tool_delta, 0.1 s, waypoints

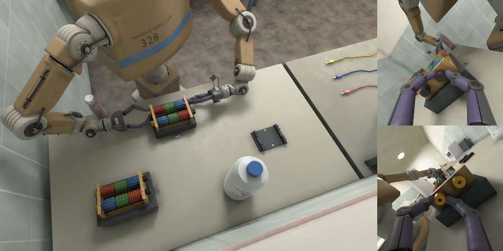R -181 809 458, 95 1 31, 21 73 -65, 19, tips 0 -18 146, 0 17 146. L 7 806 522, -95 0 -31, -21 73 65, 17, tips 0 18 146, 0 -16 146. Base. Camera 882, 0 90 45, 100 0 0

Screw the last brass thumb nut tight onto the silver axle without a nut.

R500499500500500487486t500501500i500498499 L499500499500500488486t500499499i500502499 B500500500
